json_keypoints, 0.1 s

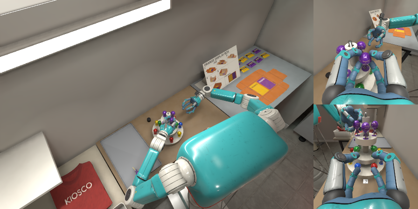R 448 -81 166, -17 97 -17, 72 0 -70, 44, tips 0 -29 123, 29 0 123, 0 29 123, -29 0 123. L 380 75 220, 59 -78 -21, -47 -55 69, 27, tips 0 20 123, 22 0 124, 0 -21 123, -19 0 123. Base. Camera -134 410 1163, 56 -26 -79, -45 -89 -3
{"right": {"points": [468.4, -197.3, 186.7, 424.6, -81.2, 188.0, 470.6, -80.9, 143.5], "thumb": [0.0, -28.7, 123.4], "index": [28.6, 0.0, 123.1], "middle": [0.0, 28.7, 123.3], "ring": [-28.7, 0.0, 123.2]}, "left": {"points": [308.3, 167.7, 245.0, 368.4, 61.5, 235.9, 390.7, 87.5, 203.3], "thumb": [0.0, 20.0, 123.3], "index": [21.5, 0.0, 123.5], "middle": [0.0, -20.7, 123.3], "ring": [-19.3, 0.0, 123.3]}, "base": [0.0, 0.0, 0.000]}

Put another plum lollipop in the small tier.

{"right": {"points": [468.3, -197.3, 186.8, 424.4, -81.1, 188.1, 470.5, -80.9, 143.5], "thumb": [0.0, -28.3, 123.3], "index": [28.3, 0.0, 123.1], "middle": [0.0, 28.8, 123.3], "ring": [-28.8, 0.0, 123.2]}, "left": {"points": [309.9, 170.4, 247.4, 366.0, 61.5, 237.8, 391.7, 90.3, 202.9], "thumb": [0.0, 21.8, 123.2], "index": [23.2, 0.0, 123.3], "middle": [0.0, -22.4, 123.1], "ring": [-21.2, 0.0, 123.1]}, "base": [0.1, 0.0, 0.000]}
